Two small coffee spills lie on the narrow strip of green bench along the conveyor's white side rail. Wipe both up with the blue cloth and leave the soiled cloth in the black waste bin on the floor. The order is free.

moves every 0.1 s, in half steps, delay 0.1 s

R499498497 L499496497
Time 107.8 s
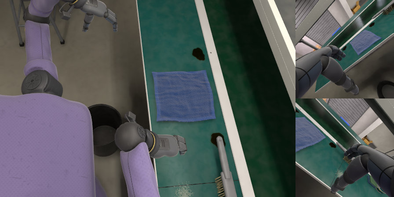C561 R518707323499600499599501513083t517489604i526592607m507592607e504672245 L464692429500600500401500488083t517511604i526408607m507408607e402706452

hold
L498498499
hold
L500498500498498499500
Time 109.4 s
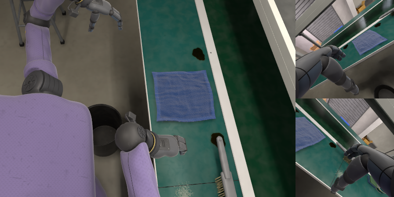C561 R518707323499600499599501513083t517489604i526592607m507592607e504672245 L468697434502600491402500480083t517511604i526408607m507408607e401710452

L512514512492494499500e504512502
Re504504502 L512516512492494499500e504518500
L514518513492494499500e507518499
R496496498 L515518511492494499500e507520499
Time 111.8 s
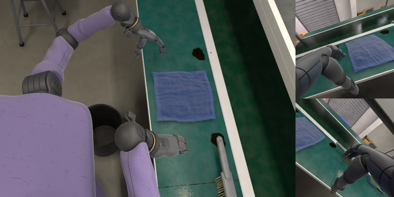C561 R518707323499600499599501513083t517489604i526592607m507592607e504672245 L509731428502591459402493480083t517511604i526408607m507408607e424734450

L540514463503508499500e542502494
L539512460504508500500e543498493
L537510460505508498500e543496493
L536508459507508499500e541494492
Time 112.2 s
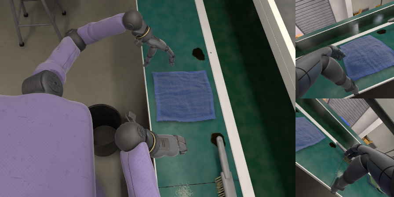C561 R518707323499600499599501513083t517489604i526592607m507592607e504672245 L518734420500592461401494486083t517511604i526408607m507408607e433734449

L535508461507508499500e541492492
L534504463507508499500e541488492
L531506464509508500500e538488493
L528504466510506498500e536488492
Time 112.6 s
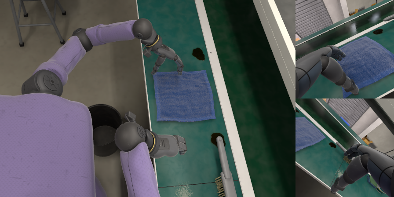C561 R518707323499600499599501513083t517489604i526592607m507592607e504672245 L526737412498594467400495492083t517511604i526408607m507408607e441731447

L524504469510506498500e534486491
L524502469512506499500e532484492
L524500471512506499500e532482492
L520502474512506499500e530484491
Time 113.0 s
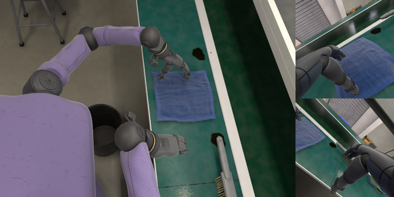C561 R518707323499600499599501513083t517489604i526592607m507592607e504672245 L532738405497597475400496496083t517511604i526408607m507408607e447728446

L519502478512506499500e526484492
L516500479512506499500e523482493
L514498482510504498500e523482493
L514498484510504498500e520484494
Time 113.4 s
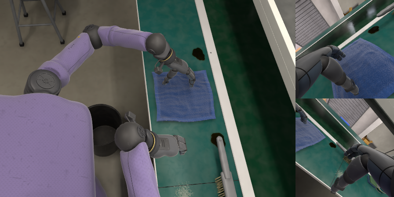C561 R518707323499600499599501513083t517489604i526592607m507592607e504672245 L537739401497599483400497500083t517511604i526408607m507408607e453723445

L513498486510504498500e518484493
L511498490510504498500e518484493
L508498491510502498500e516486494
L508498492510502498500e516488494
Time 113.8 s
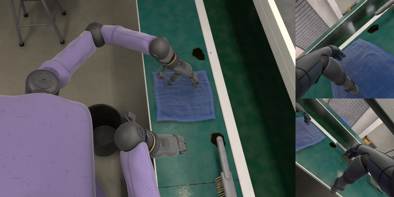C561 R518707323499600499599501513083t517489604i526592607m507592607e504672245 L540739399498600491400498503083t517511604i526408607m507408607e456719444

L508496492510502498500e514488493
L507496494507502499500e511488494
L504496495505502498500e511492494
L503498497505500498500e508494497
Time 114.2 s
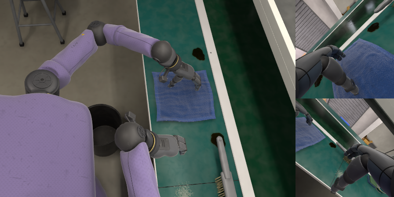C561 R518707323499600499599501513083t517489604i526592607m507592607e504672245 L542739398499600497400499504083t517511604i526408607m507408607e458716443

L503498497504500500500e509494495
Le509494495
L499496497503500499500
hold
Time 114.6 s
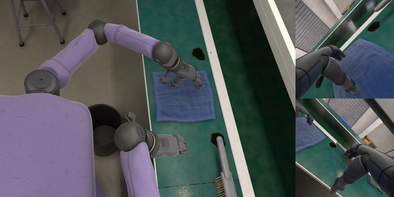C561 R518707323499600499599501513083t517489604i526592607m507592607e504672245 L542739398500600499400500504083t517511604i526408607m507408607e459715443

hold
hold
hold
hold
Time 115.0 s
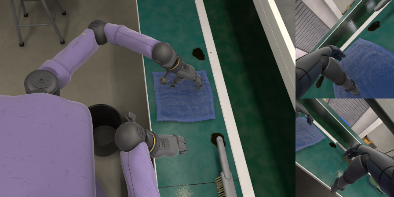C561 R518707323499600499599501513083t517489604i526592607m507592607e504672245 L542739398500600500400500504083t517511604i526408607m507408607e459715443

L497494497
hold
hold
hold
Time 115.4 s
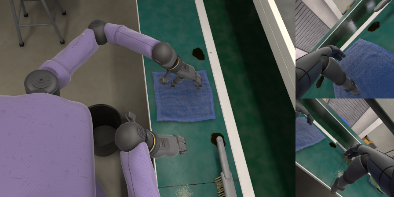C561 R518707323499600499599501513083t517489604i526592607m507592607e504672245 L542739398500600500400500504083t517511604i526408607m507408607e459715443

L498504499
L498520499
L496536498
L496542498
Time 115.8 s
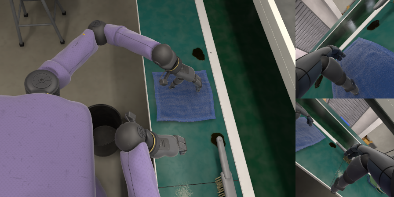C561 R518707323499600499599501513083t517489604i526592607m507592607e504672245 L542742398500600500400500504083t517511604i526408607m507408607e459715443

L498536499
L498526499
L499518497
L497510497
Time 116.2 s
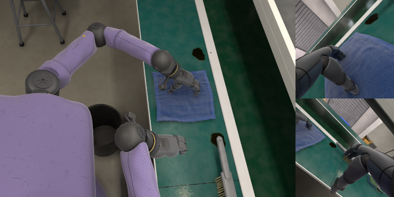C561 R518707323499600499599501513083t517489604i526592607m507592607e504672245 L542750398500600500400500504083t517511604i526408607m507408607e457719443

L497506497
L499506497
hold
hold
